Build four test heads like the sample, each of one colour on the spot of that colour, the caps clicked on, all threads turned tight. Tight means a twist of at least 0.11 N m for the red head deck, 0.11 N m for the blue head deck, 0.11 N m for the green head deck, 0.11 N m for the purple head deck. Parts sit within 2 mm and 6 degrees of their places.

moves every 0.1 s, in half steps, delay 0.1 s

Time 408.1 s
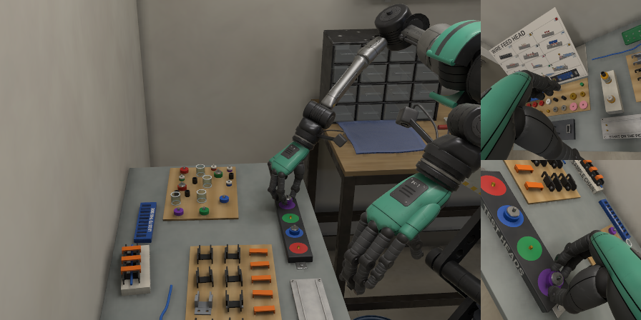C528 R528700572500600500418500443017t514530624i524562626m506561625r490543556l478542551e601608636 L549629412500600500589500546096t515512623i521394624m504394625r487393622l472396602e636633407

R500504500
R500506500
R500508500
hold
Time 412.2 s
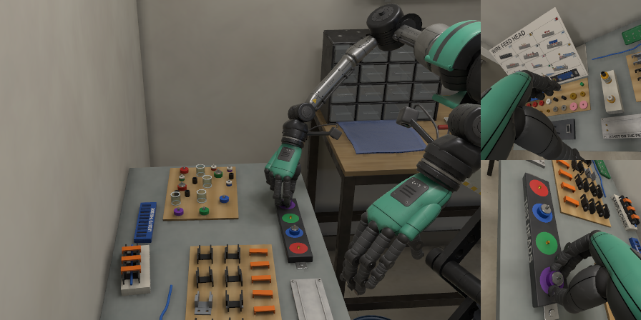C528 R528701572501600501448501414017t514530624i524562626m506562625r490543556l478542551e595607634 L550629412500600500589500546096t515512623i521394624m504394625r487393622l472396602e636633407

hold
R502500500500502502500
Rt505518495
hold
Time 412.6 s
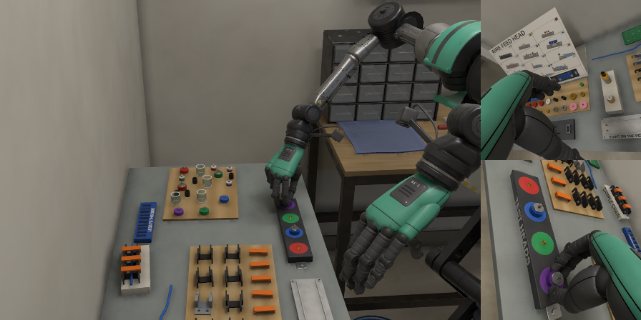C528 R528701572500600500442500418017t514530624i524562626m506562625r490543556l478542551e596606634 L549629413500600500589500546096t515512623i521394624m504394625r487393622l472396602e636633407

Rt504514496i498491497m500494497
R502500500500498500500t501505499i499497499m500498499
R502500500500496500500t500499500i500501500m500501500
R500500500500494500500t500499500i500501500m500501500
R500500500500490500500t500498500i500501500m500502500
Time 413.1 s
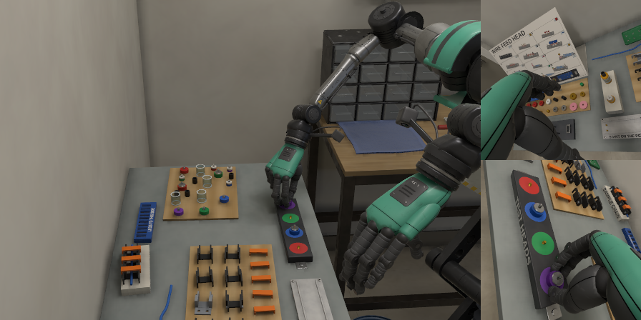C528 R528701572500600500443500418019t514529625i524563626m506563625r490543556l478542551e596606634 L549629412500600500589500546096t515512623i521394624m504394625r487393622l472396602e636633407

R500500500500478500500t500498500i500502500m500502500
R500500502500460500500t500495500i500506500m500505500r500499501l500499501
R498500500500432500500t501497500m500505500r500499502l500499504
R498500500500408500500i499503500m500503500r500498506l500499503
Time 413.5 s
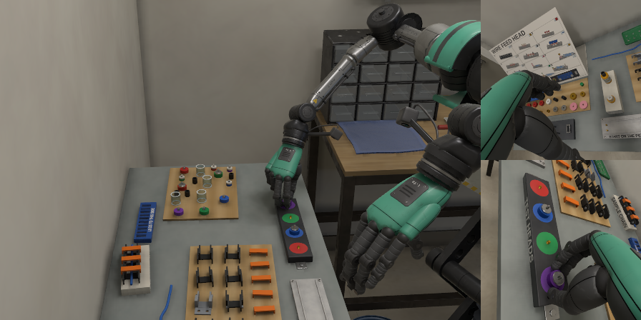C528 R528702573500600500456500410025t514526625i524566626m506566625r490543556l478541551e594607634 L550629412500600500589500546096t515512623i521394624m504394625r487393622l472396602e636633407

R498498498500392500500r500499504l501499506
R498498498500386500500l501499504
R500498498500384500500r500498503l501499504
R500500498502384500500
